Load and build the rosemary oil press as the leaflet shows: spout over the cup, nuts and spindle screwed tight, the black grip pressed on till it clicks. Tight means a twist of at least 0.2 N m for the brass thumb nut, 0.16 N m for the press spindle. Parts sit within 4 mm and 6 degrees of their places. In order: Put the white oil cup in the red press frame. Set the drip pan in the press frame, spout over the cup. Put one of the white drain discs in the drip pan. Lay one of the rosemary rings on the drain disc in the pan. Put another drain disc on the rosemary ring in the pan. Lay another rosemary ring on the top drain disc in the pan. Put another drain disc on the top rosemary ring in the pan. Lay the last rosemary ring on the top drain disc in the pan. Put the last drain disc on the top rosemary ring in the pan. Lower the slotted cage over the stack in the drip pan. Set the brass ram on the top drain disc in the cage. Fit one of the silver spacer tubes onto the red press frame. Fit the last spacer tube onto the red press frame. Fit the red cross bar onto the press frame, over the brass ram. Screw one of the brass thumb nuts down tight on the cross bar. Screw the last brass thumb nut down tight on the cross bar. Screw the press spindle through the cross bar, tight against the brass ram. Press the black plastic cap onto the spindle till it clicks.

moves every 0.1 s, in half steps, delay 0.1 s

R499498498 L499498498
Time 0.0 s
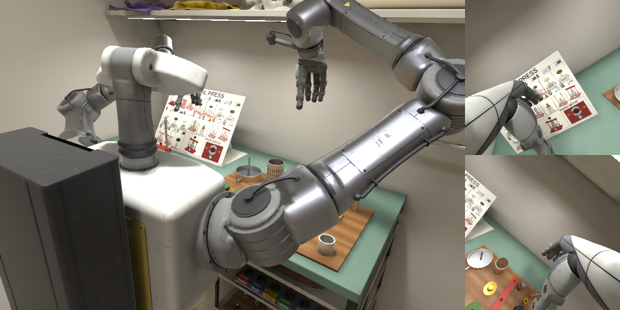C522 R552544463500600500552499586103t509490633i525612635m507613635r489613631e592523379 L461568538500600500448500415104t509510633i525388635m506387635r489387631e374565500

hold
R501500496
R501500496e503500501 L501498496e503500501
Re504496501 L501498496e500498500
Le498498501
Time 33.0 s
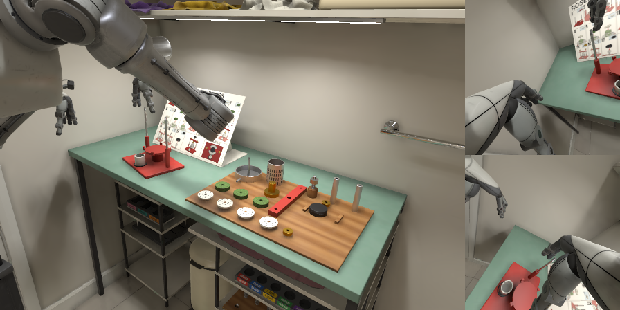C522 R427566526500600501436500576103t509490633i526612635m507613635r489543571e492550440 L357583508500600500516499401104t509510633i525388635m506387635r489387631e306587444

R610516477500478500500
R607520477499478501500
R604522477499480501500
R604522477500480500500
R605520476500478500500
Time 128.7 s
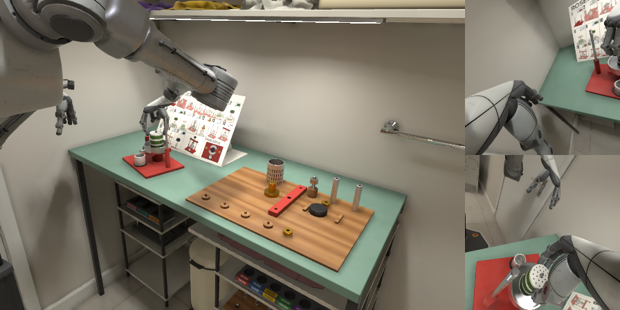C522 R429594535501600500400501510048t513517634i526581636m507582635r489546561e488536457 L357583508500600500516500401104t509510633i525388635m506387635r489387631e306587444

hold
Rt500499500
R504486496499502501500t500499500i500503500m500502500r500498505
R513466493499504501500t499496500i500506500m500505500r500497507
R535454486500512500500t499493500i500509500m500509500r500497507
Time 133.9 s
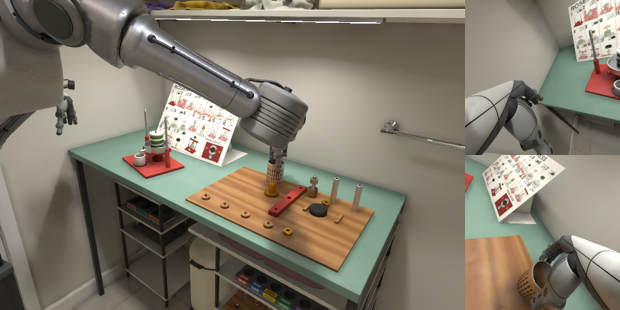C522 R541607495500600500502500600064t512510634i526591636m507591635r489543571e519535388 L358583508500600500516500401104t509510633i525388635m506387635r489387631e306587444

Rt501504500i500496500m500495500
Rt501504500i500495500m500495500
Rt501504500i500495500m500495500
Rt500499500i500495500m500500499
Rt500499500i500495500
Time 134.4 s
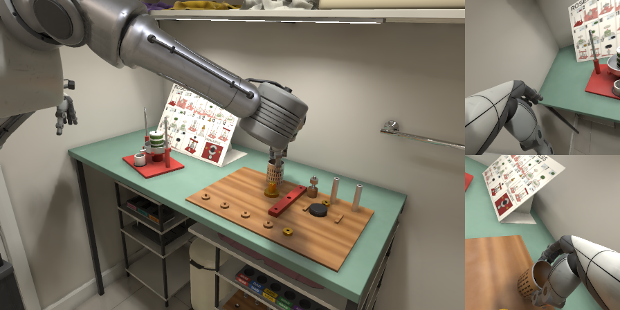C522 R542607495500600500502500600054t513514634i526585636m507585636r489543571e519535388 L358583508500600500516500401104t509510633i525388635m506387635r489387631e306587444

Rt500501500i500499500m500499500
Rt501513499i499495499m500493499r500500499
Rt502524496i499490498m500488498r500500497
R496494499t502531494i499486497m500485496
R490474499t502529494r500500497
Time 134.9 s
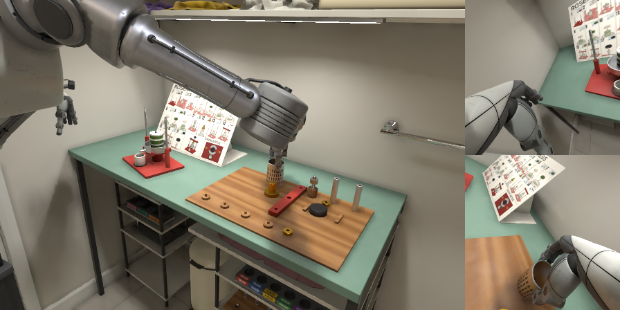C522 R541607495500600500502500600051t513516634i526582635m507584635r489543569e519535388 L358583508500600500516500401104t509510633i525388635m506387635r489387631e306587444

R482452499500496500500t502530494i498485497m499484496r500500497
R452440499500488500500t502530493r500500497
R424440497500480500500t502530493r500500497
R405450496500476500500t502530493m500485496r500501497
R397458496500474500500t502530493r500501497
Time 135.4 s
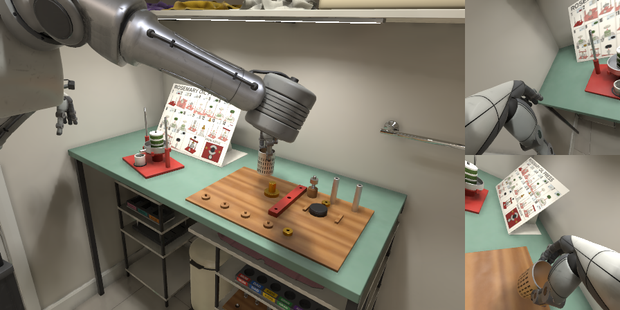C522 R528594494501600500490500600050t513516634i526582635m506584635r489544564e521530383 L358583508500600500516500401104t509510633i525388635m506387635r489387631e306587444

R391468499500474503500t502530493r500501497
R391472499500472503500t502530494r500501498
R390474500499472501500t502530494
R388474502499472501500t502530494r500502499
R388474505500472503500t502530493
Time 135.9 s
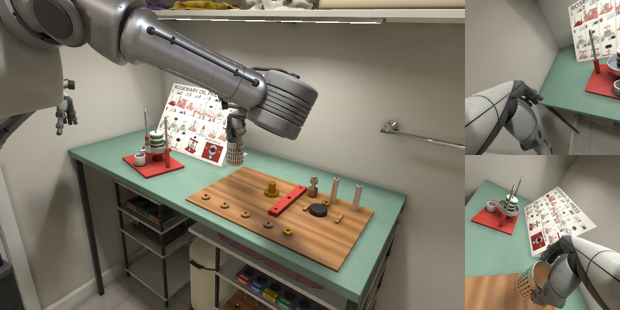C522 R502588494501600500469500595051t513516634i526582635m506584635r489545561e521529383 L358583508500600500516500401104t509510633i525388635m506387635r489387631e306587444

R388476505501472501500t502530493
R390476506500472500500t502530493
R388474507499472501500t502530494
R390474512499472501500t502530494
R390476515499472501500t502530494
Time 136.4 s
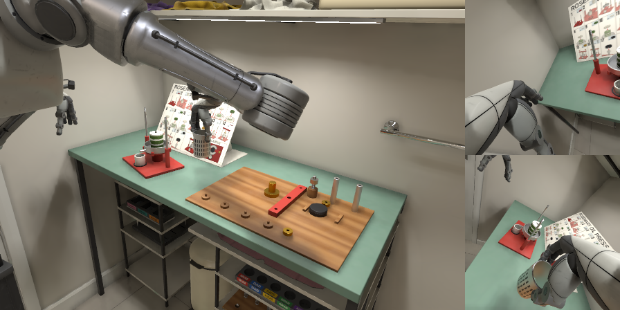C522 R471581496501600500443500582051t513516634i526582635m506584635r489547560e520533396 L358583508500600500516500401104t509510633i525388635m506387635r489387631e306587444

R390476517501472501500t502530494
R392474522501474501500t502530493
R395474527499474501500t502530493
R396474534499472501500t502530494
R404476544500472500500t501530494
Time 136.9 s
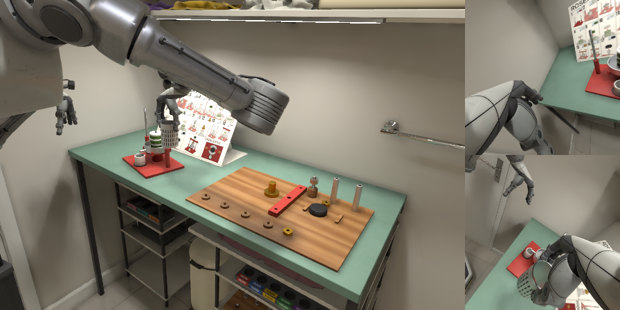C522 R443575503501600500425500566051t513516634i526582635m506584635r489547560e513537418 L358583508500600500516500401104t509510633i525388635m506387635r489387631e306587444

R410476555501472501500t501530494
R424476572501474501500t501530494
R443478584500474500500t501530494
R469482589501476501500t501530494
R494488585501478501500t501530493
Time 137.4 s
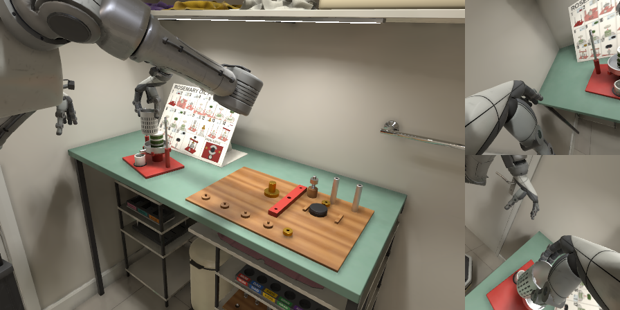C522 R426571523501600500411501545051t513516634i526582635m506584635r489547560e502533446 L357583508500600500516500401104t509510633i525388635m506387635r489387631e306587444

R511496570501482501500t501530493
R516504553503486500500t501530494
R514512529503492500500t501530494
R507516510t501530494
R503512500t501530494
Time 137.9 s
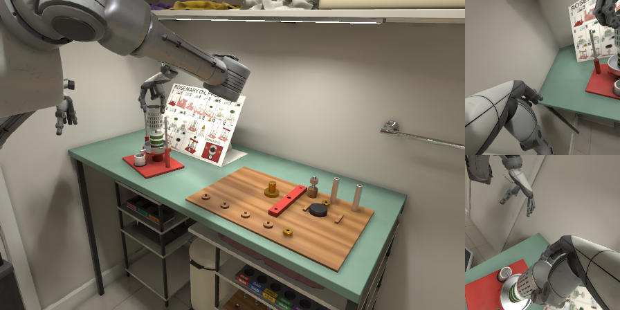C522 R428573535500600500406500535051t513516634i526582635m506584635r489547560e496529454 L357583508500600500516500401104t509510633i525388635m506387635r489387631e306587444

Rt501530494
Rt501530494
Rt501530494
Rt501530494
Rt501530494
Rt501530494
Rt501530494
R501498496t501530493
Rt501530493
Rt501530494
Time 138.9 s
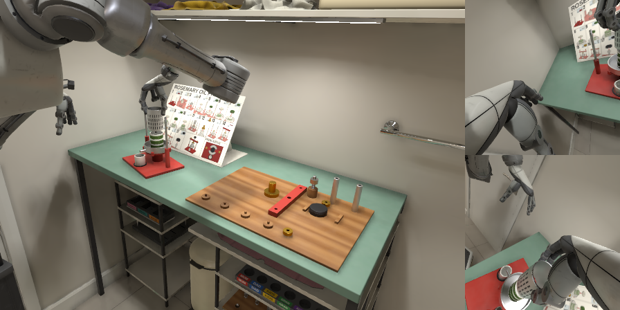C522 R428574535500600500406500535051t513516634i526582635m506584635r489547560e496530454 L357583508500600500516500401104t509510633i525388635m506387635r489387631e306587444

Rt500530494
Rt500530494m500484496
Rt500530493
R500498497t500530493
R500500497t500530494
R500506497t500530494
R500516497t500530494
R500528497t500530493
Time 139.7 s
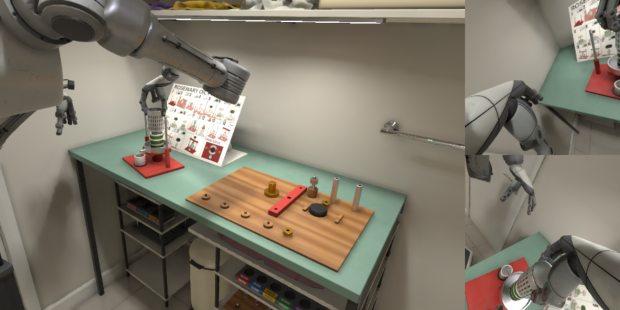C522 R429576535500600500406500535051t513516634i526582635m507584635r489547560e496531453 L358583508500600500516500401104t509510633i525388635m506387635r489387631e306587444

R500538497t500530493i499486498
R500546497t500530493
R499548499t500530494
R499544499500500500500t500530493
R500538497t500530493
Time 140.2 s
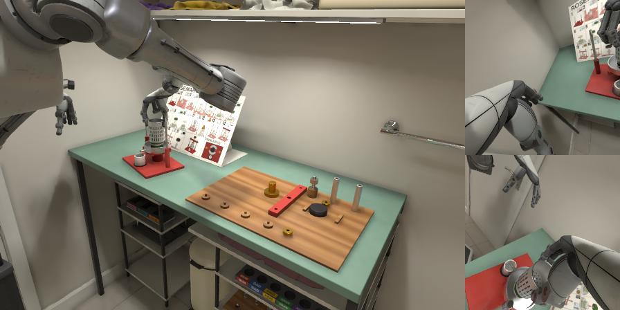C522 R429587535500600500406500535051t513516634i526582636m507584635r489547560e494535452 L358583508500600500516500401104t509510633i525388635m506387635r489387631e306587444

R498530496t500530493
R498518496t500530493
R500510497t500515498i499493499m500492498
R500506497t500499500i500499500m500499500
Ri500501500m500501500
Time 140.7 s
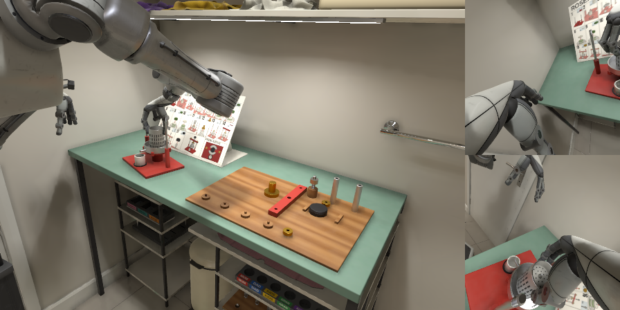C522 R429593535500600500406500535052t513514634i526582636m507584635r489547560e492539451 L358583508500600500516500401104t509510633i525388635m506387635r489387631e306587444

hold
Rt500501500i500501500m500501500
Rt500499500i500501500m500501500
Rt499496500i500506500m500505500
Rt499494500i499509500m500508500r500498505
